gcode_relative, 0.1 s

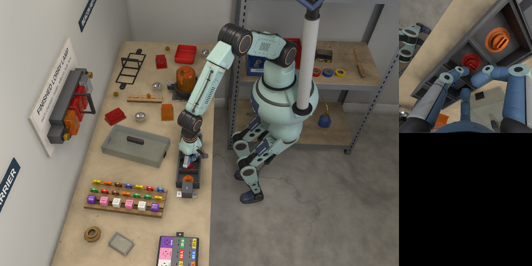R 424 359 46, 1 0 -100, 99 10 1, 9, tips 0 0 147, 17 10 108, -16 9 109. Base. Camera 506 1306 1323, -8 -65 -76, -99 12 0

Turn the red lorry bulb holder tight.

G91 G1 X0.0 Y0.0 Z0.0 A0.0 B0.0 C0.0 S9.5
